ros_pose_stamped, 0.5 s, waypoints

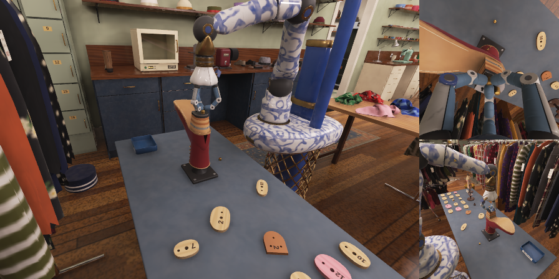R 495 74 1022, 0 0 -100, 0 100 0, 7, tips 0 -12 132, 10 6 132, -10 6 132. Base. Camera 803 688 1257, -43 -78 -46, -88 47 4
pose: {position: {x: 0.4954, y: 0.0738, z: 1.0218}, orientation: {x: 0.000, y: 1.000, z: 0.001, w: 0.001}}
gripper: {position: 0.0072}
thumb: {thumb_x: 0.0000, thumb_y: -0.0118, thumb_z: 0.1322}
index: {index_x: 0.0102, index_y: 0.0056, index_z: 0.1318}
middle: {middle_x: -0.0098, middle_y: 0.0057, middle_z: 0.1317}
base: {forward: 0.0000, left: 0.0000, turn_left: 0.000}

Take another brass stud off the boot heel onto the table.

pose: {position: {x: 0.4909, y: 0.0743, z: 1.0547}, orientation: {x: 0.000, y: 1.000, z: 0.002, w: 0.002}}
gripper: {position: 0.0000}
thumb: {thumb_x: 0.0000, thumb_y: 0.0035, thumb_z: 0.1201}
index: {index_x: -0.0092, index_y: -0.0058, index_z: 0.1131}
middle: {middle_x: 0.0091, middle_y: -0.0055, middle_z: 0.1135}
base: {forward: 0.0000, left: 0.0001, turn_left: 0.000}
